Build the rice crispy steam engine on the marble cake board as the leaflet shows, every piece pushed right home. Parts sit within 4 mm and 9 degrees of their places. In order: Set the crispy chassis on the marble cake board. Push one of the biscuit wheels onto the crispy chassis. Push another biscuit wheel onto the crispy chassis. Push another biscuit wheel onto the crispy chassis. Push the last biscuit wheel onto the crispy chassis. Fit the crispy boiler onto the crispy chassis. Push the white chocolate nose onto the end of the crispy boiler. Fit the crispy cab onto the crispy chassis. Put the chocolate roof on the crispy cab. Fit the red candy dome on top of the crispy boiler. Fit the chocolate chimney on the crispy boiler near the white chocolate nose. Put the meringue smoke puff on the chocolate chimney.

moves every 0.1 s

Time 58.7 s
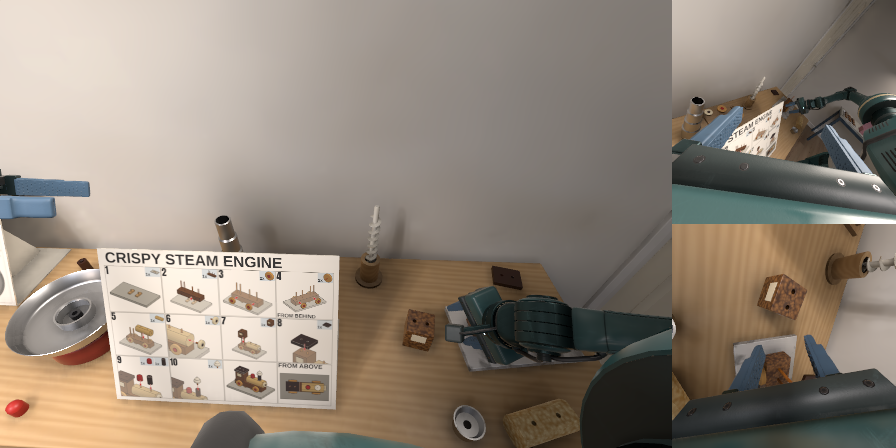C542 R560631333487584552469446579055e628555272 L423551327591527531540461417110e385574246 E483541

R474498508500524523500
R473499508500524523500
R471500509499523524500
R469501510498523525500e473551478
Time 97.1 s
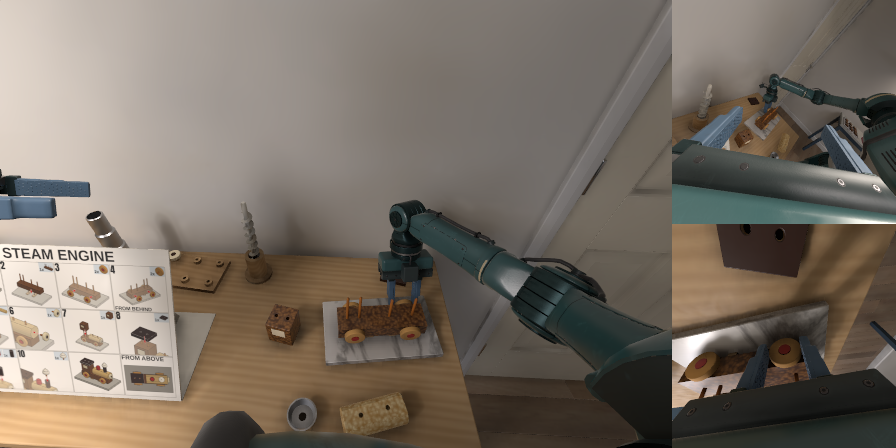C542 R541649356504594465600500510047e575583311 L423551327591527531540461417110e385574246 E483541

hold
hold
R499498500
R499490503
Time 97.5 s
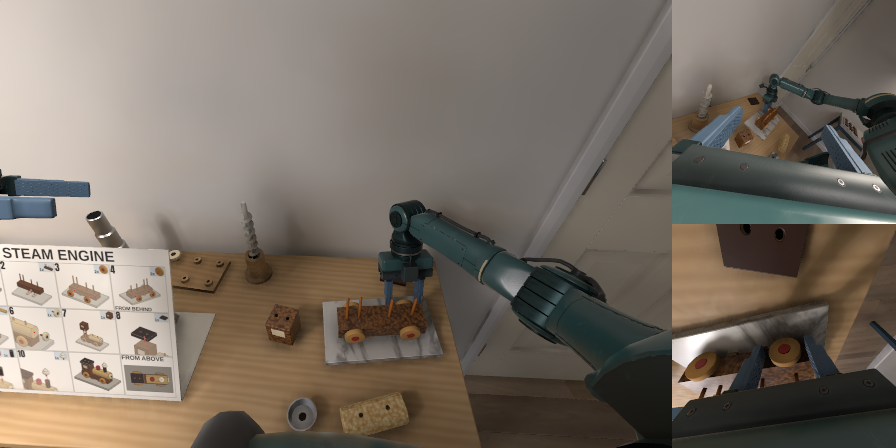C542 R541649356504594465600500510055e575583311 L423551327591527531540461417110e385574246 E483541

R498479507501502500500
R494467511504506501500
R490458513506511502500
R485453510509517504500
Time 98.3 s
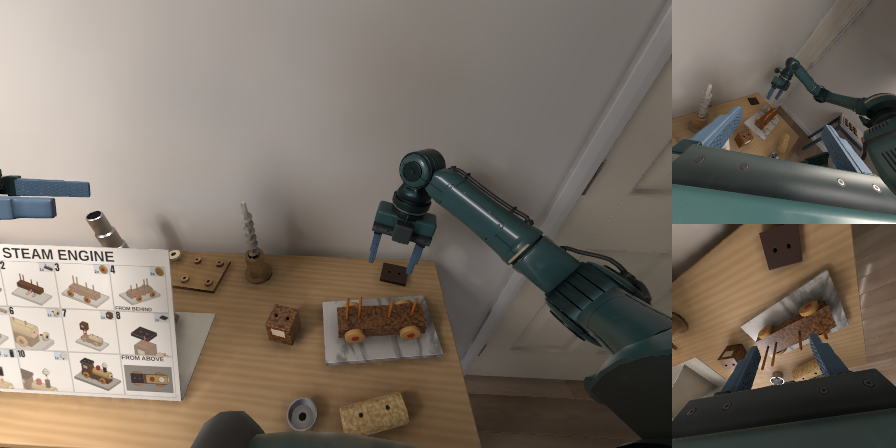C542 R529616358483598486594512468072e586579309 L423551327591527531540461417110e385574246 E483541

R480469457498524505500e526494489
R483478447495523503500e521501485
R487487443494522501500
R491498441494521499500
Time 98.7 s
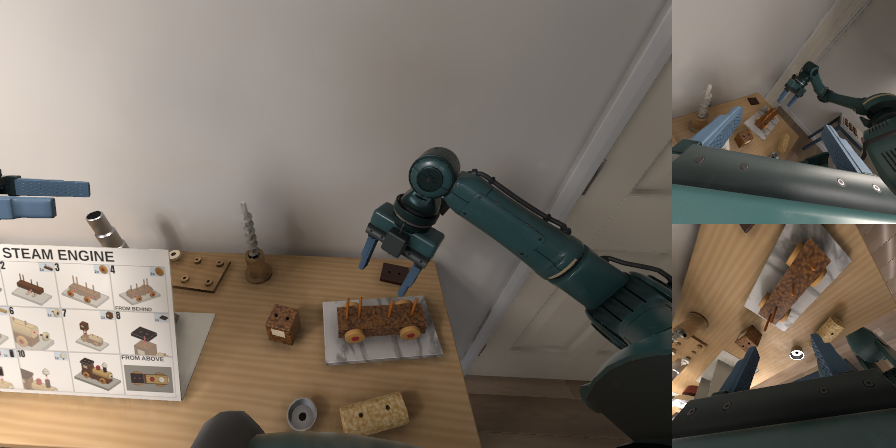C542 R522606337475596491577514438072e596579303 L423551327591527531540461417110e385574246 E483541

R495507442493521497500
R499519445493522494500
R502529451494523492500
R503539458495523493500
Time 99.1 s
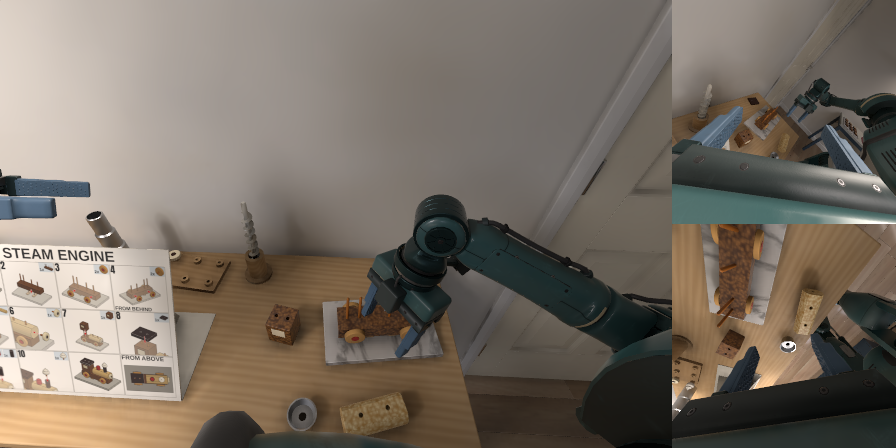C542 R521611317477597491557506418072e600584294 L423551327591527531540461417110e385574246 E483541

R503544464497522494500
R502543471498518496500
R500539477499514499500e504513472
R499534484500510500500
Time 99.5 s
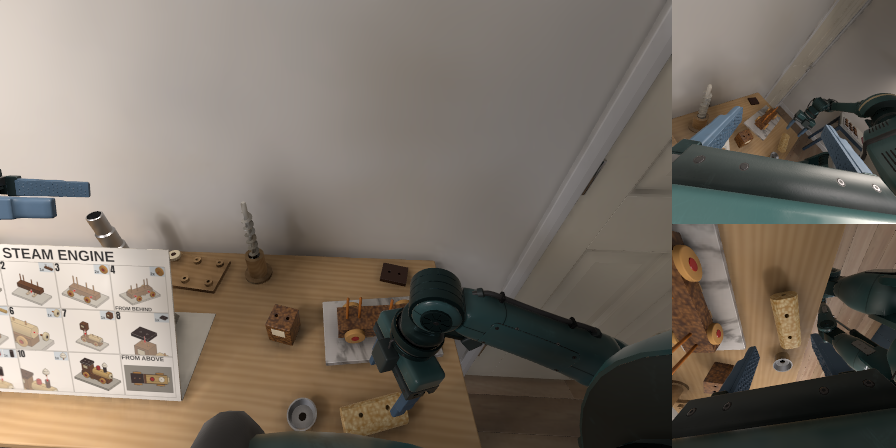C542 R522630302481598494529499404072e603589282 L423551327591527531540461417110e385574246 E483541

R499527491500505500500
R499519496500502500500
R498513498
R498507500
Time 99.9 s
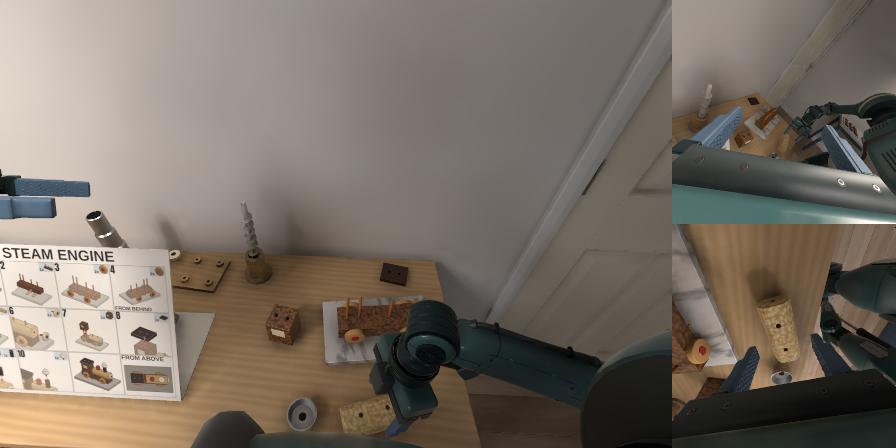C542 R521639299481598495524499403072e603592277 L423551327591527531540461417110e385574246 E483541

R499503500
R500501500
hold
hold
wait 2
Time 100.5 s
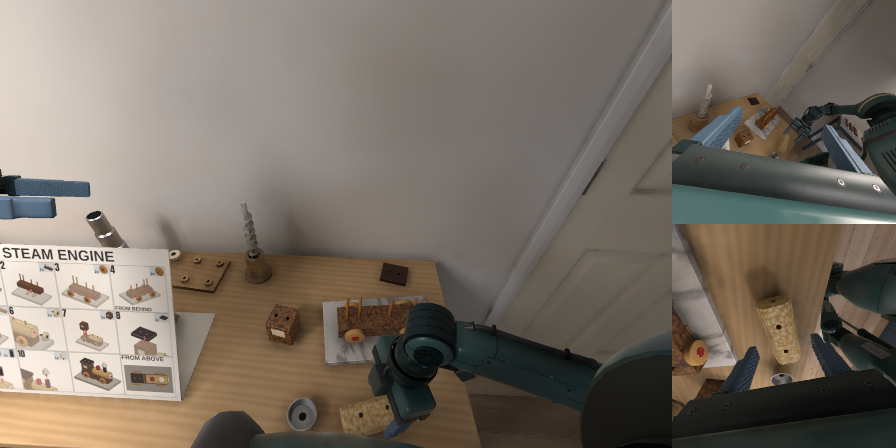C542 R521640299481598495524499403072e603592277 L423551327591527531540461417110e385574246 E483541

R499507500
R498515501
R497522501501500500500
R497524500
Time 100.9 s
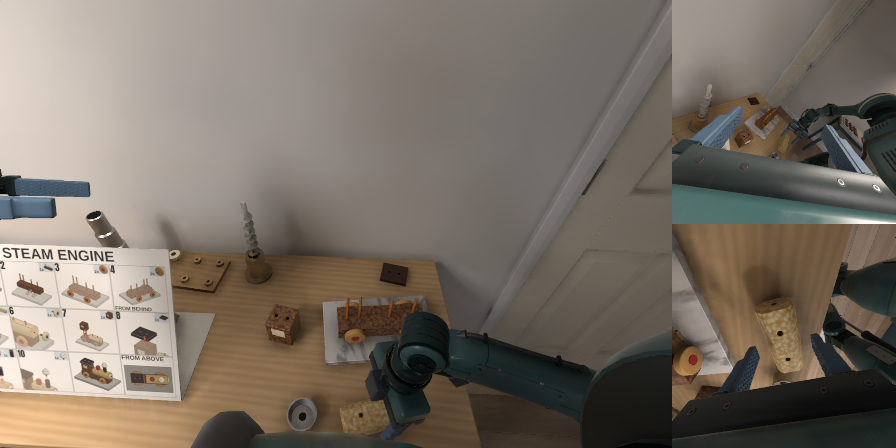C542 R520647300481598495524500403072e602593276 L423551327591527531540461417110e385574246 E483541

R497523500
R497520500
R498515500
R499510499
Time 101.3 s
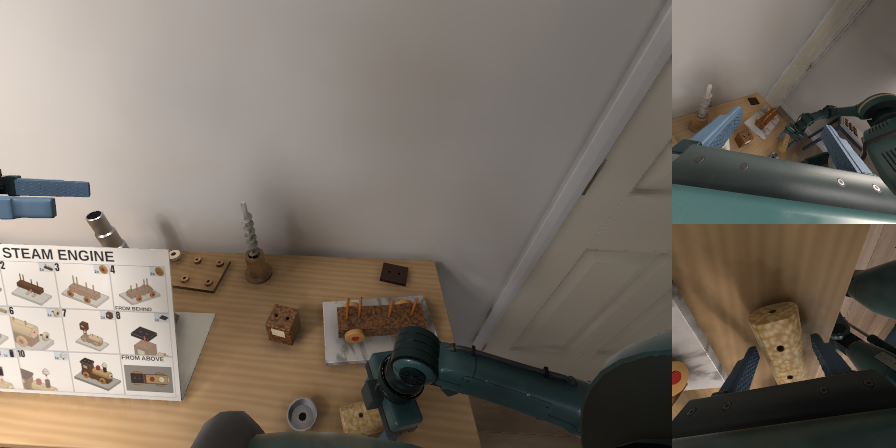C542 R519655300481598495524500403072e600595275 L423551327591527531540461417110e385574246 E483541

R499505499
hold
hold
R500499500500500500494
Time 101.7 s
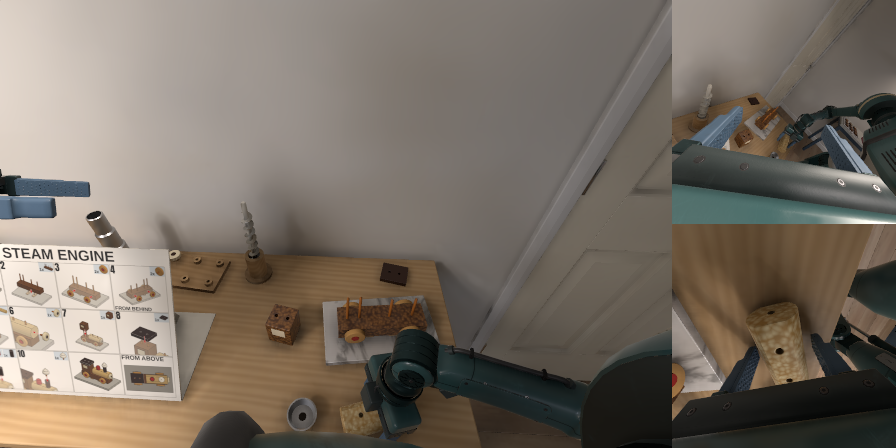C542 R519655299481598495524500403072e599596274 L423551327591527531540461417110e385574246 E483541

hold
R500500501500500500494
hold
R500500500500500500494
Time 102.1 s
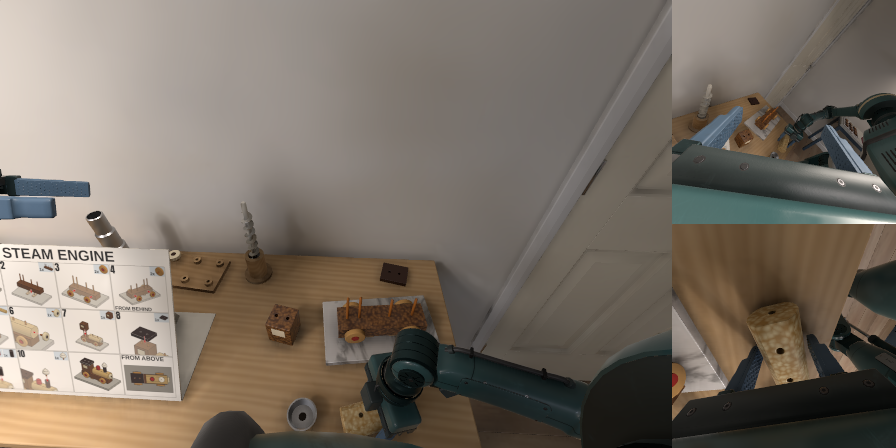C542 R519655300481598495524500403058e599596274 L423551327591527531540461417110e385574246 E483541

hold
R500500500500500500494
hold
R500500500500500500494
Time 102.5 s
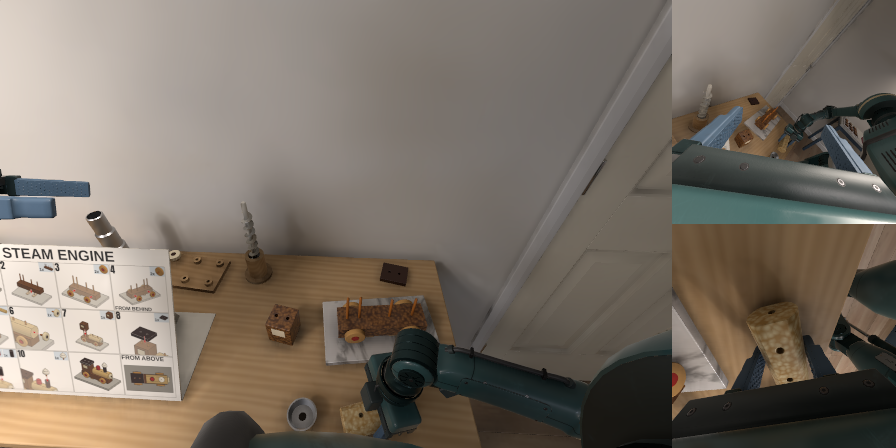C542 R519655300481598495524500403051e599596274 L423551327591527531540461417110e385574246 E483541

hold
hold
hold
R500492500500500500494
R501483502
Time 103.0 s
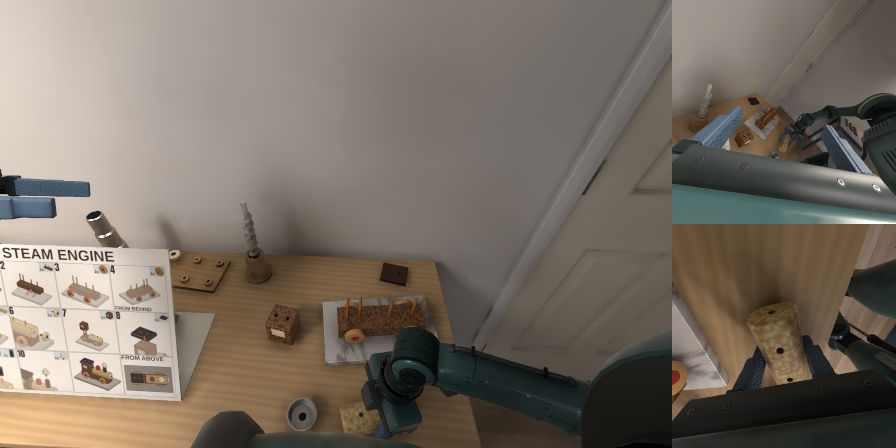C542 R519653300481598495524500403049e600595275 L423551327591527531540461417110e385574246 E483541

R502472507500501500500
R505463513500502500500
R508457522500503500500
R511456529500503500500
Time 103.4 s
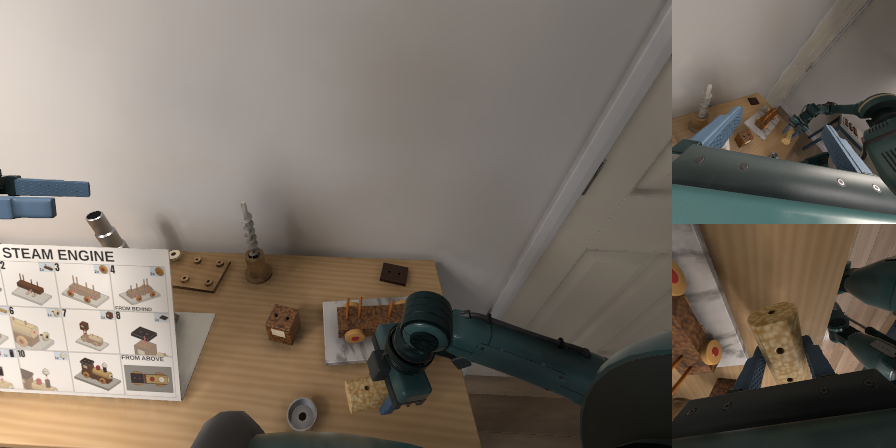C542 R522637307481598496521501402049e602592280 L423551327591527531540461417110e385574246 E483541

R513458536500504500500
R513462540500504501500
R513465544501504502500e501488517
R512470546502504503500
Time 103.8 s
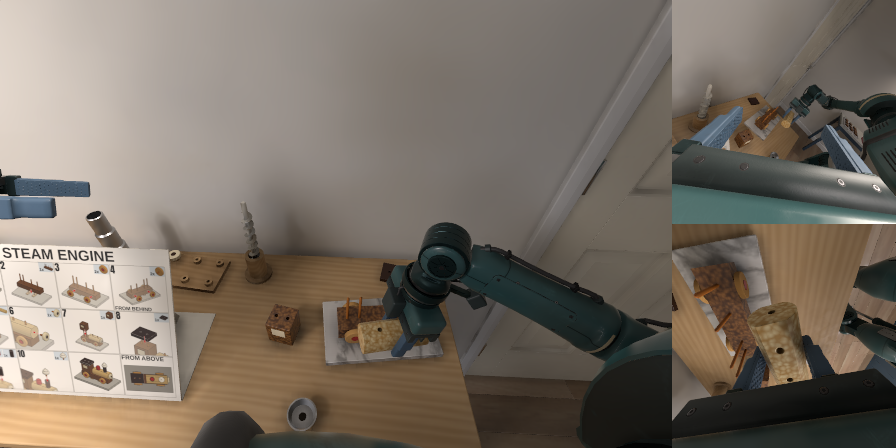C542 R527622323479598498515501401049e603585288 L423551327591527531540461417110e385574246 E483541

R513475548502504503500
R514480549502504502500
R517491544500504500500
R519502535499503498500
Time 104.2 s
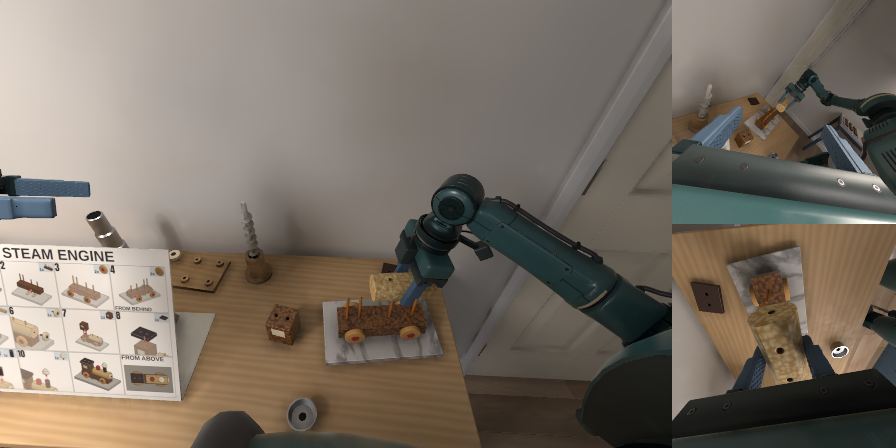C542 R534616343477597500510502401049e602581295 L423551327591527531540461417110e385574246 E483541

R516512522498502497500
R512517512499501497500
R506516504499500498500
R503510501
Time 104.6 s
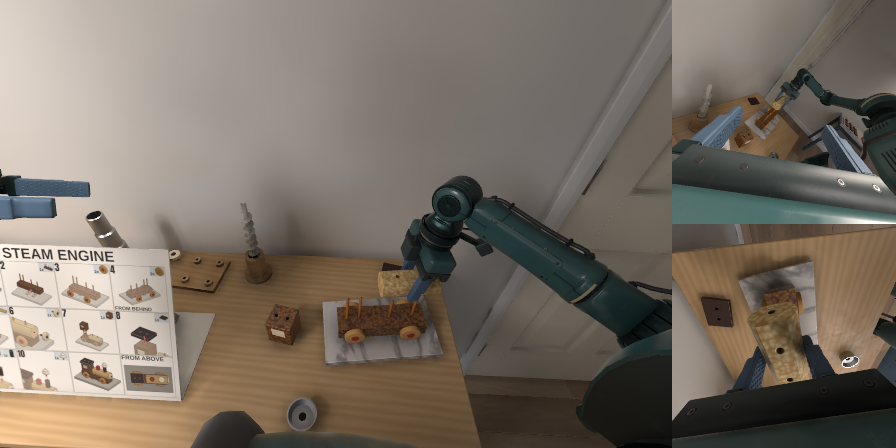C542 R538621347480598498509500400049e601581296 L423551327591527531540461417110e385574246 E483541

R501505500
R500503500
hold
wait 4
R500500499
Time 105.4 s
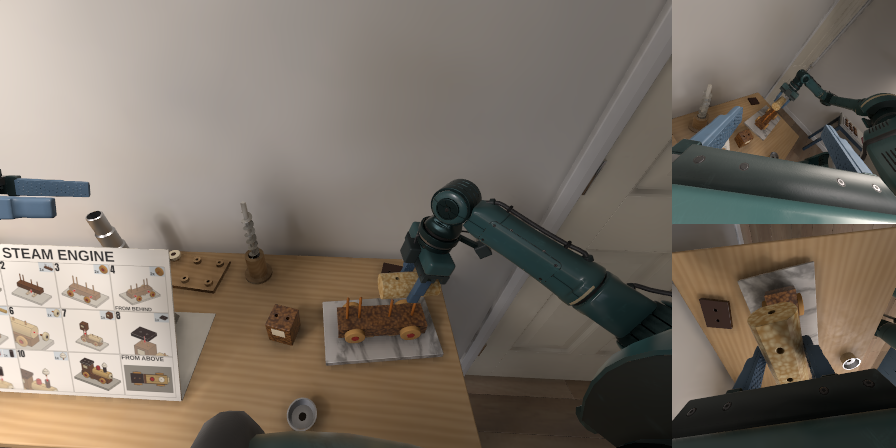C542 R538623347480598498509500400049e601581295 L423551327591527531540461417110e385574246 E483541

R499501497501501500500
R498501495
R499503496500501500500
R499505497500501500500
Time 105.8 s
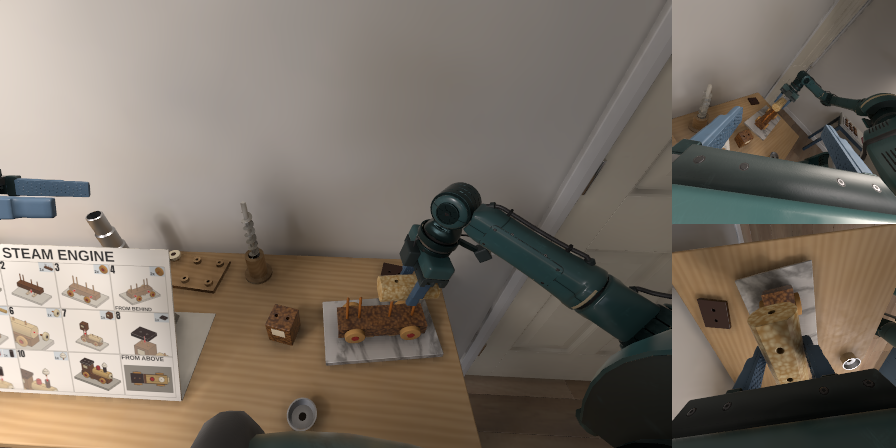C542 R538623346480598499508501400049e602582294 L423551327591527531540461417110e385574246 E483541

R499506498
R499505499
R500505500
R500505500
